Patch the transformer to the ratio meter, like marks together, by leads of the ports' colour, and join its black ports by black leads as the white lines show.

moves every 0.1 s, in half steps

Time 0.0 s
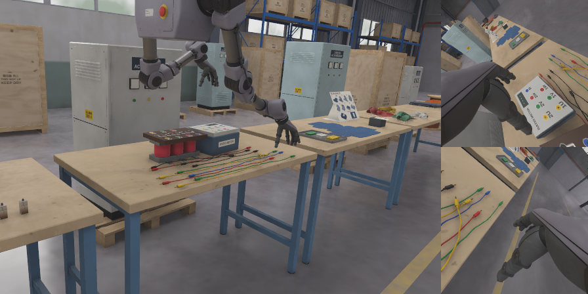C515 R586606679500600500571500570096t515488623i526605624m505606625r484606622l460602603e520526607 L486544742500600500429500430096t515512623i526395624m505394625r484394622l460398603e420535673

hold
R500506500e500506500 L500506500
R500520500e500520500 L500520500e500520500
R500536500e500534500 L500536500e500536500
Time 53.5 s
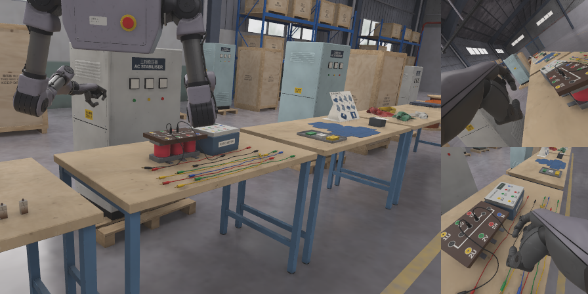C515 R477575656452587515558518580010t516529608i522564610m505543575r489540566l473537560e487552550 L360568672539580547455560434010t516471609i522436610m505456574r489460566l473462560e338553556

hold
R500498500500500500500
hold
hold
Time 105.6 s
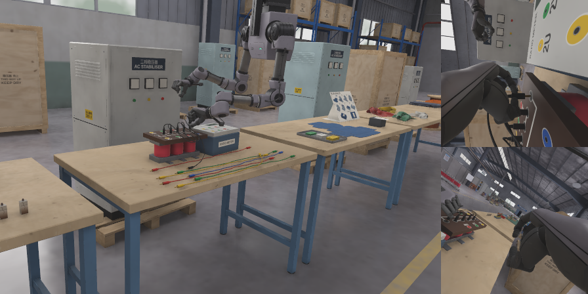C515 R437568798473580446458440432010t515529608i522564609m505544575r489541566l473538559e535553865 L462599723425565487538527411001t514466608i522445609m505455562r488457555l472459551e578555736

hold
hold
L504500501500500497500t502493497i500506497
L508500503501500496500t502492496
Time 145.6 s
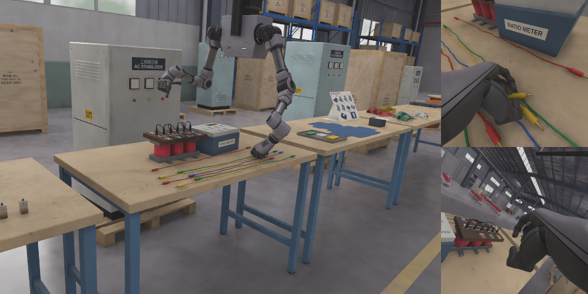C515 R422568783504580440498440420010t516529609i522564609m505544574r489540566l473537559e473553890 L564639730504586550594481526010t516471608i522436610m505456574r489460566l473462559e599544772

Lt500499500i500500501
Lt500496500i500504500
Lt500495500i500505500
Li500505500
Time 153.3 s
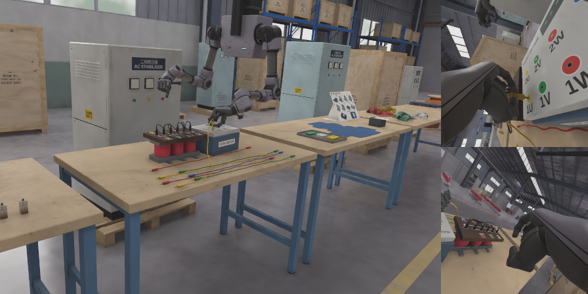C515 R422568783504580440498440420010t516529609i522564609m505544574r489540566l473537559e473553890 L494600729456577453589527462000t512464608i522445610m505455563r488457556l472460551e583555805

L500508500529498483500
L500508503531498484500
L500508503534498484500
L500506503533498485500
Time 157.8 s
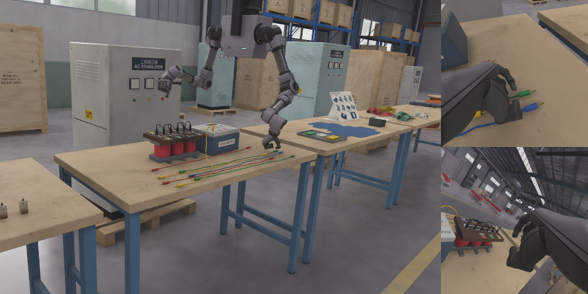C515 R422568783504580440498440420010t516529609i522564609m505544574r489540566l473537559e473553890 L589633754545586523571480433010t516471609i522436609m505457575r489460566l473462559e607546788

L499502501500498500500
L500504506500492500500
L500508511500484500500
L501512513500478500500
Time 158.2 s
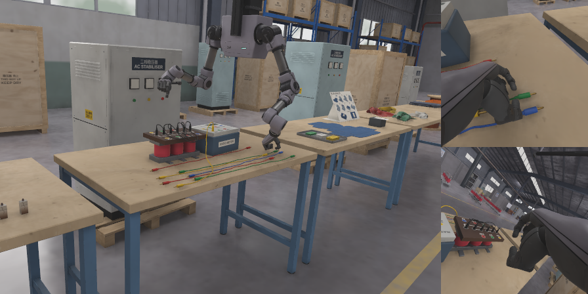C515 R422568783504580440498440420010t516529609i522564609m505544574r489540566l473537559e473553890 L588635756543586526577480439010t516471609i522436609m505457575r489460566l473462559e608546788

L500514508500478500500
L501520504500484500500
L501524504
L504516507
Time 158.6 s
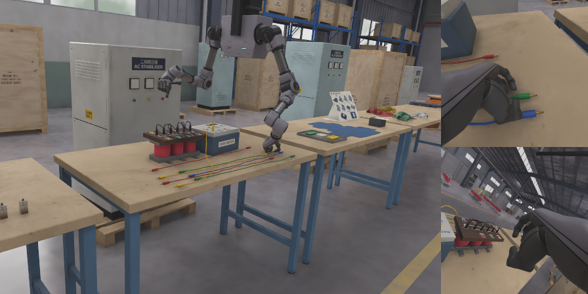C515 R422568783504580440498440420010t516529609i522564609m505544574r489540566l473537559e473553890 L588639758541586530582480446010t516471609i522436609m505457575r489460566l473462559e608546788

L510506510
L511506509
L507508507
L504506504
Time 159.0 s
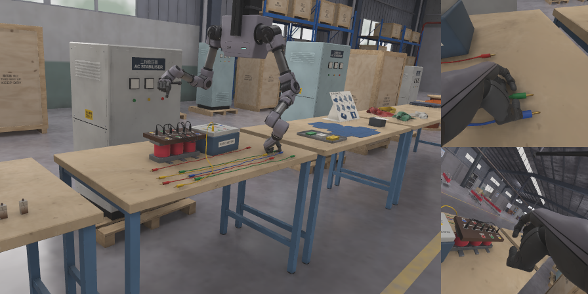C515 R422568783504580440498440420010t516529609i522564609m505544574r489540566l473537559e473553890 L590640759541586530582480446009t516471608i522437609m505457575r489460566l473462559e608546789

L504506504
Lt499500500
hold
Li500499501
L506504506
L507504507i500499502
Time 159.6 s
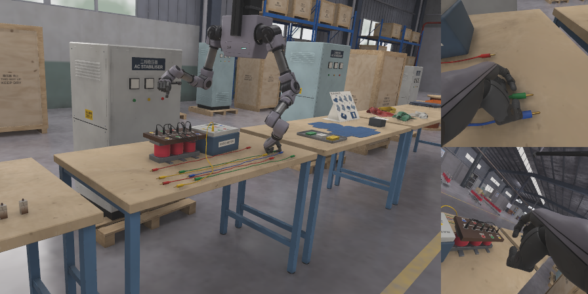C515 R422568783504580440498440420010t516529609i522564609m505544574r489540566l473537559e473553890 L590640759541586530582480446009t516471608i522437609m505457575r489460566l473462559e609546789

hold
hold
Li500498502
Lt499500501
Lt499499500i500500501
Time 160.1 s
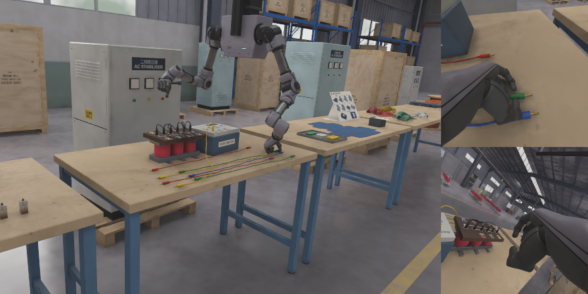C515 R422568783504580440498440420010t516529609i522564609m505544574r489540566l473537559e473553890 L590640760541586530582480446009t516471608i522437609m505457575r489460566l473462559e609546789

Lt500495500i500504501
hold
Li500505500
Lt500497500i500505500
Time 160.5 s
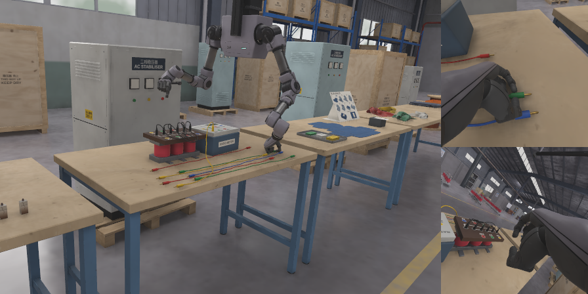C515 R422568783504580440498440420010t516529609i522564609m505544574r489540566l473537559e473553890 L591640760541586530582480446003t516467608i522441610m505457575r489460566l473462559e609546790

Li499505500
Lt500500499i500502499
Lt500494496i499505496m500500497r500500498l500500499
Lt501488493i499510493r500500497l500500497
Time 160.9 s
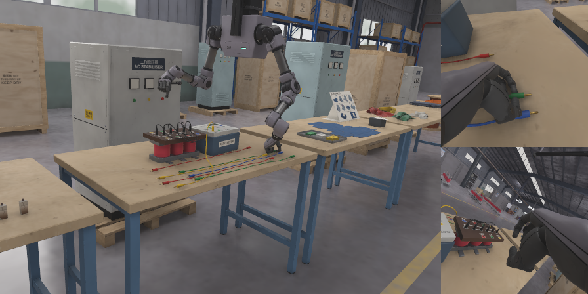C515 R422568783504580440498440420010t516529609i522564609m505544574r489540566l473537559e473553890 L591640760541586530582480446001t516467608i522444609m505457574r489460566l473462559e609546790

Lt501487493i499511493m500500497
Lt501486494i499512493m500500497r500500497
L500498503m500500497r500500497l500500498
L500494503m500500497l500500498
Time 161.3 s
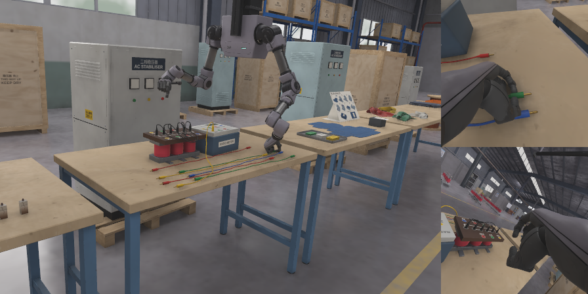C515 R422568783504580440498440420010t516529609i522564609m505544574r489540566l473537559e473553890 L591640760541586530582480446000t515465608i522445609m505456570r489460562l473462556e610546790

L500484500m500500497r500500497l500500498
L501478499t503491496i499508495m500500497l500499498
L500486500t503495498i500505498m500500497r500499497l500499498
L499496501m500500497l500499498
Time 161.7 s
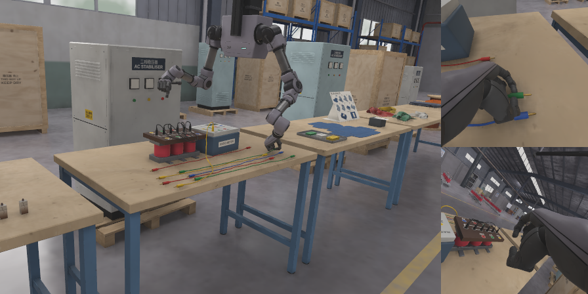C515 R422568783504580440498440420010t516529609i522564609m505544574r489540566l473537559e473553890 L591636760541586530582480446000t514465608i522445609m505456566r488459558l473461553e612544790

Lm500500497r500499498l500499498
Lm500499498r500499498
hold
hold
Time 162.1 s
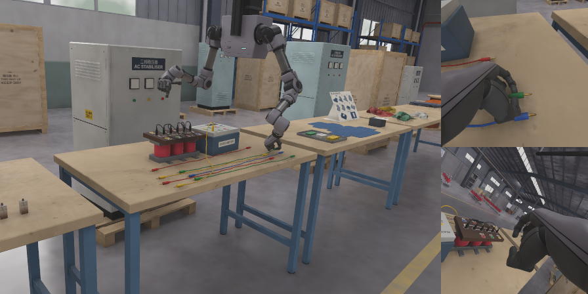C515 R422568783504580440498440420010t516529609i522564609m505544574r489540566l473537559e473553890 L591636760541586530582480446000t515465608i522444609m505456563r488458556l472460551e612544790

L499480499
L497456497
L494438497
L485426496499500504500t502493497i499507496r500499500
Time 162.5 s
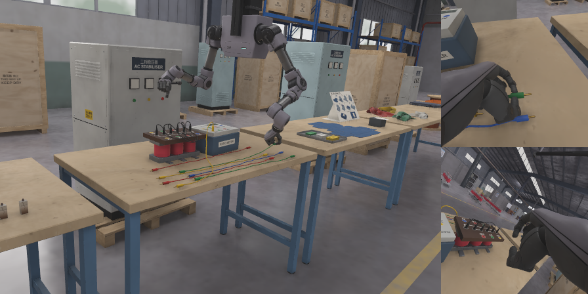C515 R422568783504580440498440420010t516529609i522564609m505544574r489540566l473537559e473553890 L589626760541586530582480446000t515465608i522444609m505455563r488458556l472460551e619541791

L470412492493500513500t502491496i499508495
L459406489486502522500t502490495i499510494
L448408489483504528500t502488494i499511493
L437418489481504532500t503487494i499512493
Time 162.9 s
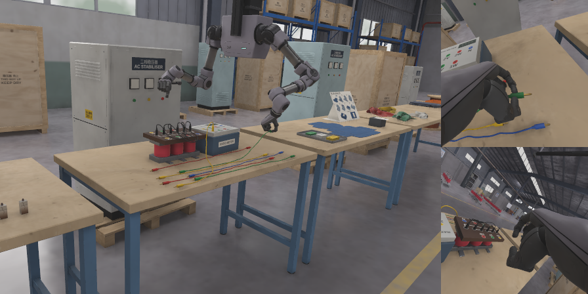C515 R422569783505580440498440420010t516529609i522564609m505544574r489540566l473537559e473553890 L581609757529594520583486446000t515465608i522445609m505455563r488457556l472460551e634527786

L425424486480504536500t503486493i499512492
L425434483478504538500
L420442480475504538500
L417452480475504538500
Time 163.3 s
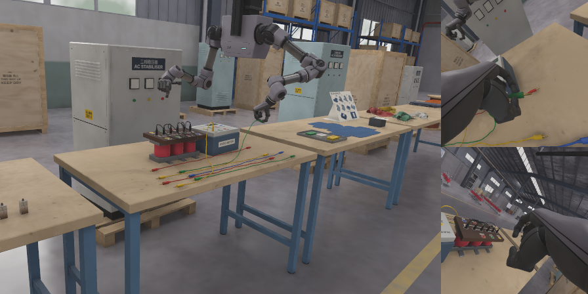C515 R422568783504580440498440420010t516529609i522564609m505544574r489540566l473537559e473553890 L564595754504600504583499444000t515465608i522445609m505455563r488457556l472460551e642513777

L413458482475504538500
L414466480477504536500
L413472479477504536500
L411476480477504536500t503488494i499511493l500499499
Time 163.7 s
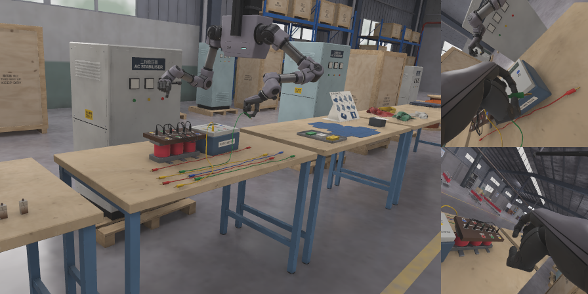C515 R422568783504580440498440420010t516529609i522564609m505544574r489540566l473537559e473553890 L544587749477596487580511441000t515465608i522445609m505455563r488457556l472460551e638519780

L410482479475504538500t503490495i499510494m500499499
L408490480475504538500t502491496i499508495
L406498480475504538500t502494497i499506497
L406504480475504535500
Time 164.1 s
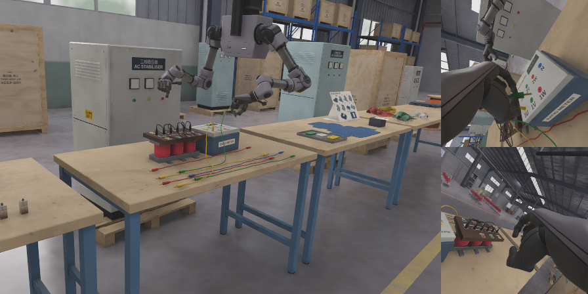C515 R422568783504580440498440420010t516529609i522564609m505544574r489540566l473537559e473553890 L521584744448580470572522434001t515465608i522445609m505455562r488457556l472459550e625537791

L410514479477504534500
L415524482480504531500
L431534486486502520500t502493497
L448542489494502508500t502492496i499508495
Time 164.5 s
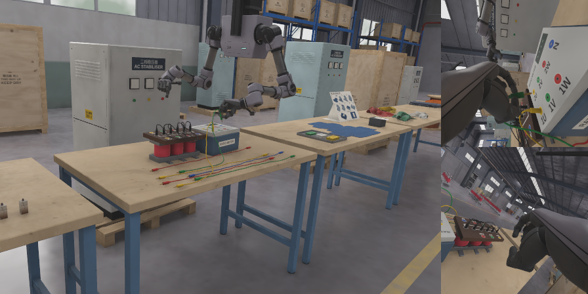C515 R422568783504580440498440420010t516529609i522564609m505544574r489540566l473537559e473553890 L504588740434565463566526430001t516465608i522445609m505454562r488457556l472459550e605549798

L470542492t502490495i499509494
L487534496t502489495i499510494
L497522500t502490495i499509494
Lt502494497i500506497
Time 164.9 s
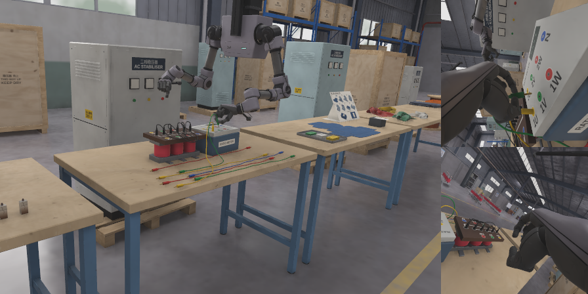C515 R422568783504580440498440420010t516529609i522564609m505544574r489540566l473537559e473553890 L500595739433565463565527429001t516465608i522445609m505454562r488457556l472459550e597551798

hold
hold
hold
hold
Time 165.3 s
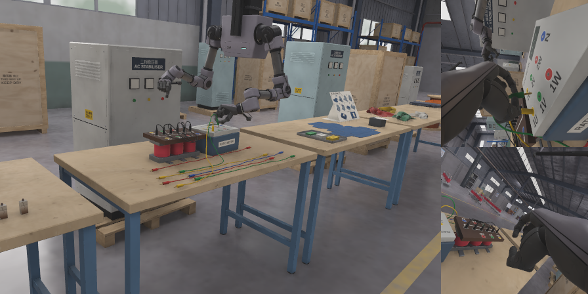C515 R422568783504580440498440420010t516529609i522564609m505544574r489540566l473537559e473553890 L500595739433565463566527429001t516466608i522445609m505454562r488457556l472459550e597551798

L506510494
L510520490
L506516492
L499508496
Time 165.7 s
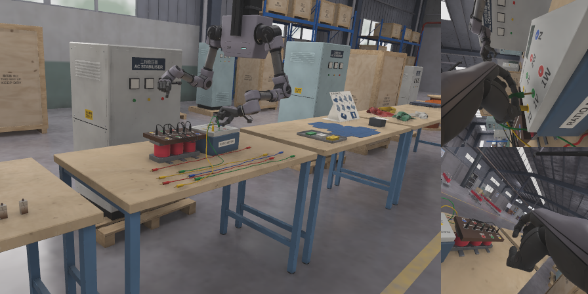C515 R422568783504580440498440420010t516529609i522564609m505544574r489540566l473537559e473553890 L501598738433565463566527429001t516466608i522445609m505454562r488457556l472459550e598551797

L496504499
L497504500
L497504500
L497504500
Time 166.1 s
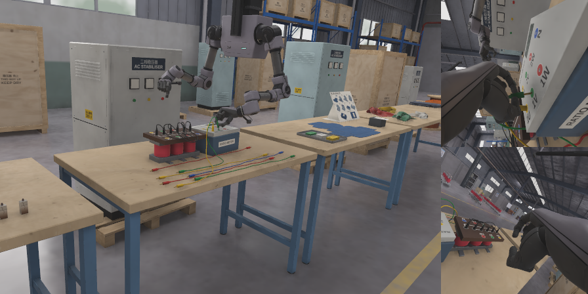C515 R422568783504580440498440420010t516529609i522564609m505544574r489540566l473537559e473553890 L500599737433565463566527429001t516466608i522445609m505454562r488457556l472459550e597552796

L499502501
L503502503
L506502506
L510502507
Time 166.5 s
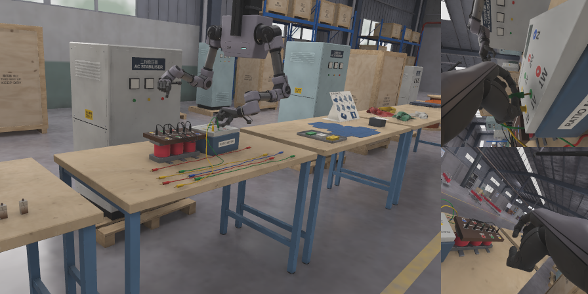C515 R422568783504580440498440420010t516529609i522564609m505544574r489540566l473537559e473553890 L501599738434565463566527429001t516466608i522445609m505454562r488457556l472459550e597552797

hold
L503500503
hold
hold
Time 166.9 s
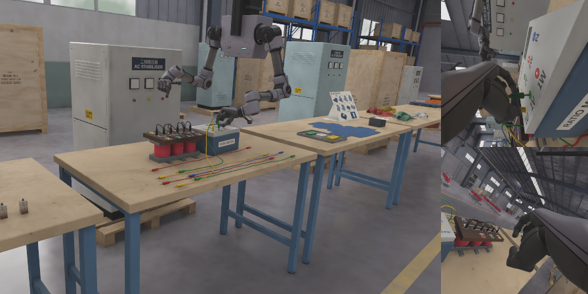C515 R422568783504580440498440420010t516529609i522564609m505544574r489540566l473537559e473553890 L502599739434565463566527429001t516466608i522444610m505454562r488457556l472459550e598551797

L504500504501500499500t502493497i500507496
L507498507503500497500t502492496
L508500509506498494500i499508495
L506502506507498493500
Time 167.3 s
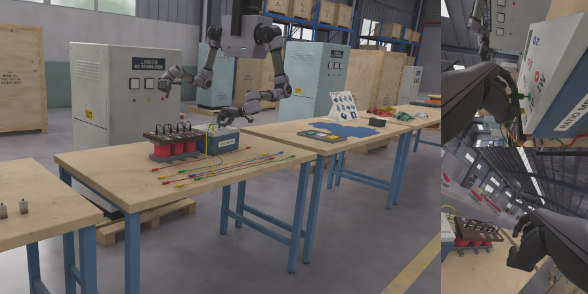C515 R422568783504580440498440420010t516529609i522564609m505544574r489540566l473537559e473553890 L503600740436568464567527431001t516466608i522444610m505454562r488457556l472459550e599551798

L501504501510500490500
L499504499512500486500t501491496
L499506499516498482500
L497506500520498481500
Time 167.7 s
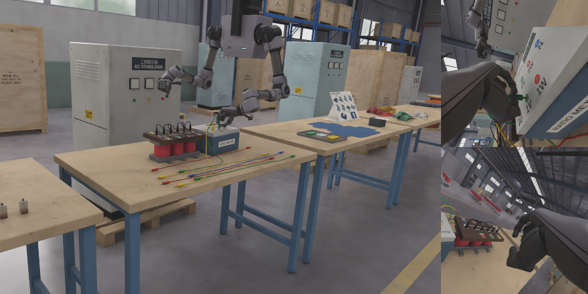C515 R422568783504580440498440420010t516529609i522564609m505544574r489540566l473537559e473553890 L503601740444578471570526434001t514466608i522444610m505454562r488457556l472459550e596552798

L497504500523498478500
L497504500523496475500t502490496i499510494
L497506500523498475500i499509495
L497506500524498476500t503489495i499511494
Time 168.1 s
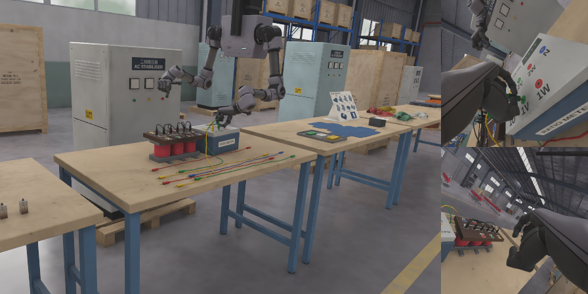C515 R422569783504580440498440420010t516529609i522564609m505544574r489540566l473537559e473553890 L504602741460590485576524439000t514462607i521451606m505454562r488457556l472459550e588553795

L497508500514498486500t503488494i499510494
L499512504t503487494i499508495
L500518506t503486493i499509494
L500522506t504484493i499511493m500501501
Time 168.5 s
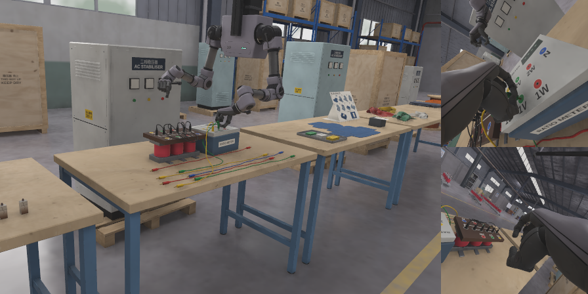C515 R422568782504580440498440420010t516529609i522564609m505544574r489540566l473537559e473553890 L504603741463592488577523441000t513461606i521453606m505454561r488457555l472459550e586553794

L501528507
L501532507t505483493i499512492
hold
Lt505483493i499512491
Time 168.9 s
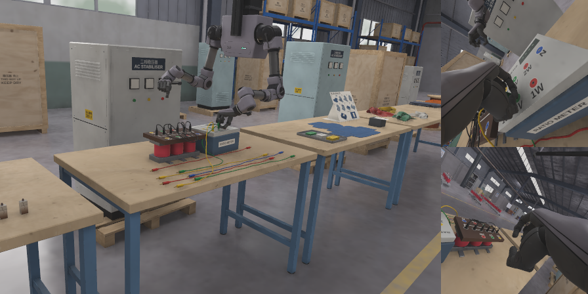C515 R422569782504580440498440420010t516529609i522564609m505544574r489540566l473537559e473553890 L505605741463592488577523441000t513459606i521454607m505455562r488457555l472459550e587553794

L497500503500500500500t506483492i499512490
Lt506482492i499512490
hold
Lt505487494i499510492l500500501
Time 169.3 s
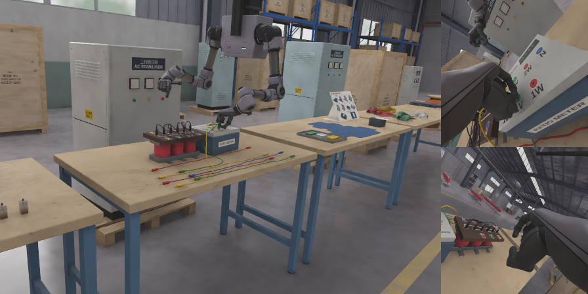C515 R422569783504580440498440420010t516529609i522564609m505544574r489540566l473537559e473553890 L506604741463592487577523441000t512458606i521454607m505455563r488457556l472459550e587553794

Lt505490496i500507495m500500501r500501501l500501501
Lt504493498i499504497m500501502r500501502l500501502
Lt504496500i500501499m500501504r500502503l500501503
Lm500501505r500502504l500501503
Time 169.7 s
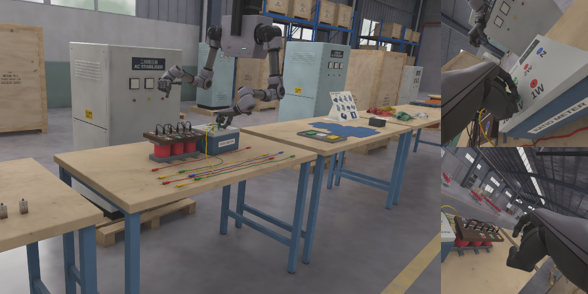C515 R422569783504580440498440420010t516529609i522564609m505544574r489540566l473537559e473553890 L506604741463592488577523441000t513458608i521452609m505456565r488458558l472461553e587553794

Li500503498m500500505r500502504l500501503
Lm500500504r500501504
Ll500501502
Lt503495498i499505497
Lt503494497
Li499506496r500499501l500500499
Lt504493496i500507495m500499501r500499500
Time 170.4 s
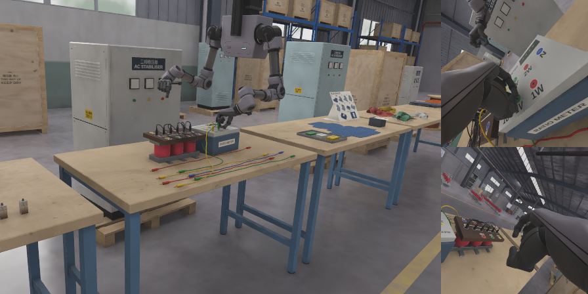C515 R422569783504580440498440420010t516529609i522564609m505544574r489540566l473537559e473553890 L506604741462592488577524441000t513458608i521452609m505457567r489460561l473462556e588553794

Lt504492496
Li500508495
Lt504494497i500506496m500500501l500499499
Lt503496499i500504498r500500501l500499500
Lm500500502r500500502l500500501
Lm500500503
Lt503495498i499505497
Lt504494497i500505496
hold
Lt503500498i500499498r500500503l500500501
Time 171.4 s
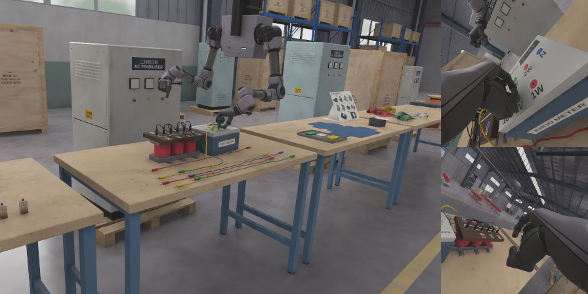C515 R422569783504580440498440420010t516529609i522564609m505544574r489540566l473537559e473553890 L506604741462592488577524441000t513458608i521452609m505457568r488459560l473462556e588553794

Lt503508500i501490500m500501503r500501505l500501503
Lt502513502i501485501m500501504r500501505l500501503
Lm500501504r500500505
Lt500506500m500500504r500499504l500500501
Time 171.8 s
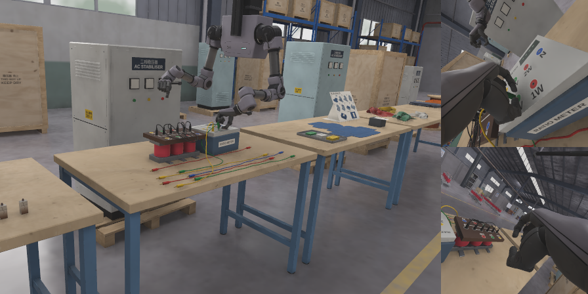C515 R422569783504580440498440420010t516529609i522564609m505544574r489540566l473537559e473553890 L506604741462592488577524441003t515467609i522440609m505458570r489461563l473463559e588553794

Lm500499504r500499504
Lm500499505
Lm500498505r500499503
Lm500498505r500499503
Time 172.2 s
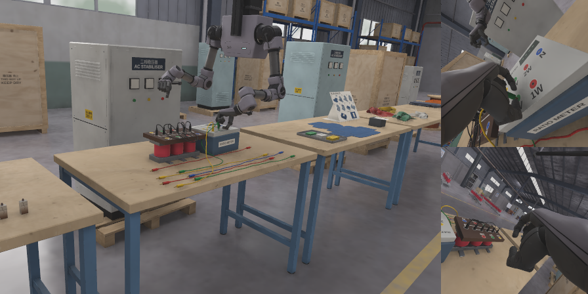C515 R422569783504580440498440420010t516529609i522564609m505544574r489540566l473537559e473553890 L506604741462592488577524441008t515471608i522436610m505459572r489461566l473463559e588553794

Lm500497505
Lm500497505r500499502
L489502500500500500500m500496506
L484492501496502504500
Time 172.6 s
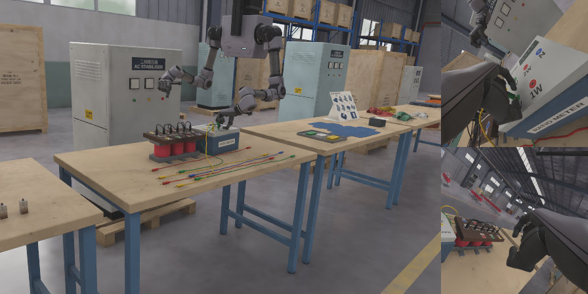C515 R422569783504580440498440420010t516529609i522564609m505544574r489540566l473537559e473553890 L506604741462592488577524441009t515471608i522436610m505457574r489460567l473463559e589553794

L483484503493502507500r500499501
L482486501493502510500
L489494500494502508500m500500501
Lm500500499r500500499
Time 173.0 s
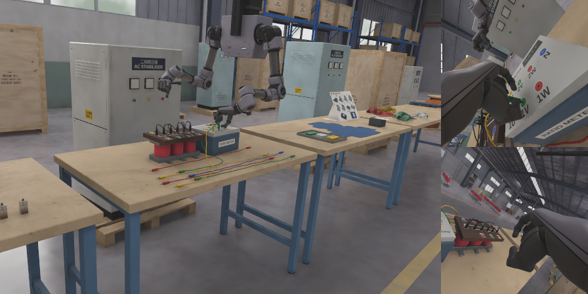C515 R422568783504580440498440420010t516529609i522564609m505544574r489540566l473537559e473553890 L503601742456588484574526438010t515471608i522436610m505454579r489459568l473463559e589553795

Lm500501498r500501498
hold
Lm500501498
Lm500501498
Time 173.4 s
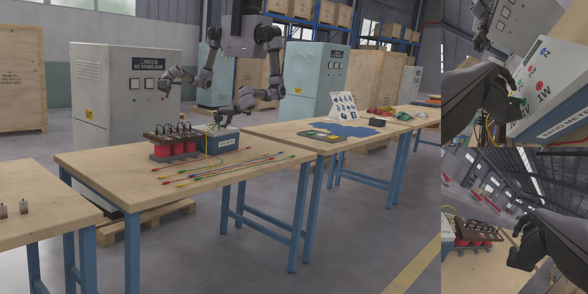C515 R422568783504580440498440420010t516529609i522564609m505544574r489540566l473537559e473553890 L503601742455588484574526438010t515471608i522436610m505455577r489460566l473463559e589553795

Lm500500499
L499500499497500503500m500501499
L499498499493500507500
L500498497489500511500
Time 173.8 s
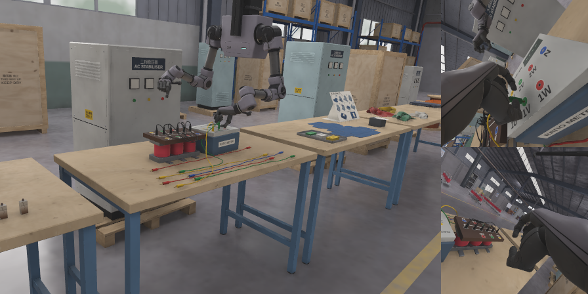C515 R422568783504580440498440420010t516529609i522564609m505544574r489540566l473537559e473553890 L503601741453587482573526438010t515471608i522436610m505455575r489460566l473463559e590553795

L499500496483502517500m500502499
L499500496480502519500m500502498
L501500496478500521500
L500500497478500521500
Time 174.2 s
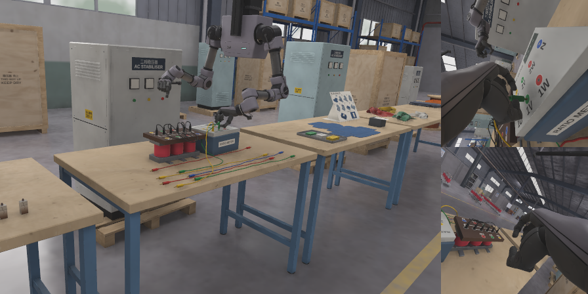C515 R422568783504580440498440420010t516529609i522564609m505544574r489540566l473537559e473553890 L502601740442576471569527433009t515471608i522436610m505457574r489460566l473463559e595552797

L499500499481502518500
L497500497486502514500
L497500494490500510500
L496500496493500507500
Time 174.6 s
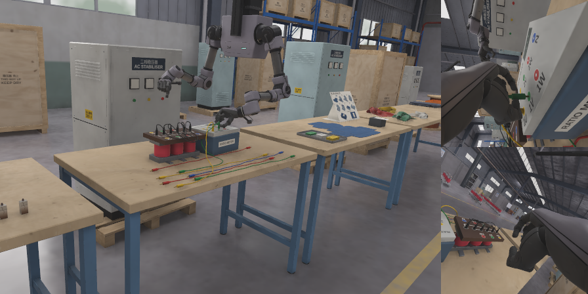C515 R422568783504580440498440420010t516529609i522564609m505544574r489540566l473537559e473553890 L502600739434566463566527430009t515471608i522436610m505457574r489460566l473463559e597552798

Lm500499500
hold
Lm500499501
hold
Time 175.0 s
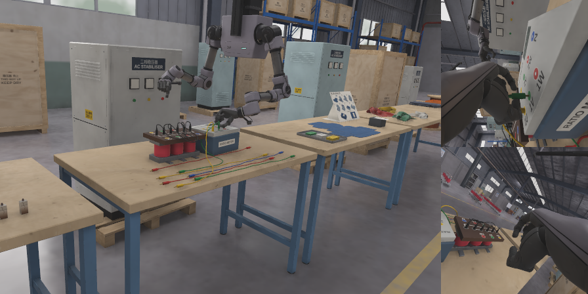C515 R422568783504580440498440420010t516529609i522564609m505544574r489540566l473537559e473553890 L501600739433564462565526429009t515471608i522436610m505456573r489460566l473463559e597551798

Lt500498500i500503500m500500501
Lt500495500i499505500
Li499505500
Lt500501500i499506500
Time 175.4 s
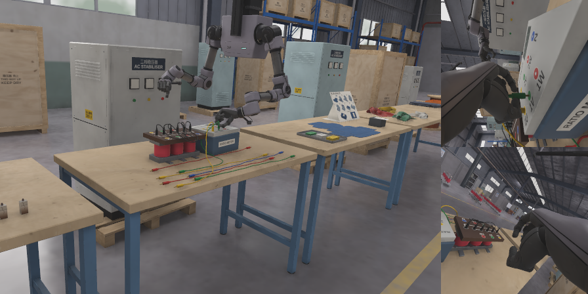C515 R422568783504580440498440420010t516529609i522564609m505544574r489540566l473537559e473553890 L501600739433564462565526429004t515468609i522441610m505456574r489460566l473463559e597551798

Li499506500
Li499506500
Lt500498500i500502499
Lt501490497i499508495m500500498r500500498l500500499
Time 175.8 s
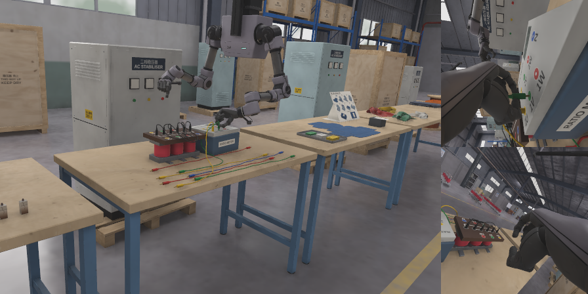C515 R422568783504580440498440420010t516529609i522564609m505544574r489540566l473537559e473553890 L501600739433564462565527429004t515470609i521446611m505456574r489460566l473463559e597551798

Lt502484494i499513491m500500497r500500497l500500497
Lt503483492i499515490m500500497r500500497
Lt502488495i499510494m500500497r500500497
L500498503501500499500t502491496i500508495m500500497r500500497l500500498
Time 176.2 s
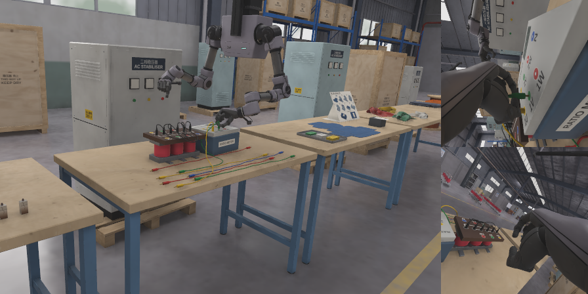C515 R422568783504580440498440420010t516529609i522564609m505544574r489540566l473537559e473553890 L501600739433564462565527429000t515467608i521447609m505456571r489460563l473463556e597552798

L501498504503500497500m500500497r500500497l500500498
L501498504504500496500m500500497r500500497l500500498
L503500503507500493500m500500497r500499497l500499498
L501500501509500492500
